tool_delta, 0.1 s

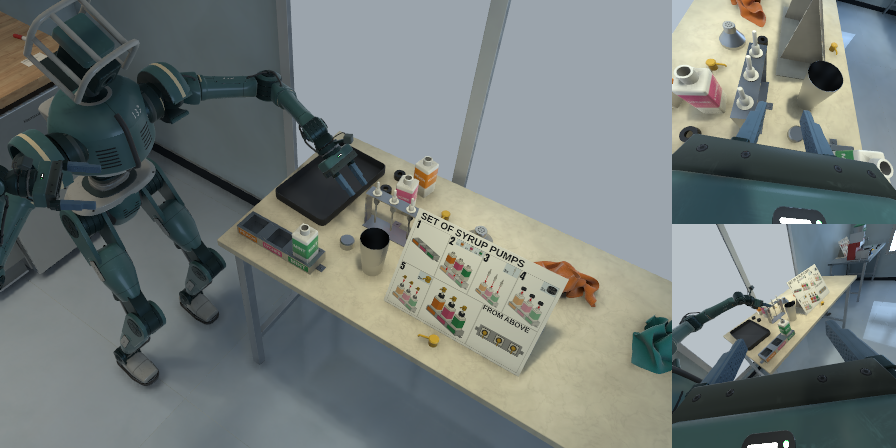R -559 976 1005, 96 23 16, 16 3 -99, 110. L 79 1222 1269, 60 64 -48, -64 2 -77, 48. Base. Camera 1420, 1 74 68, 100 -1 0

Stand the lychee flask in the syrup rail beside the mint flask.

R500500500 L500500500500500500500 B491536472
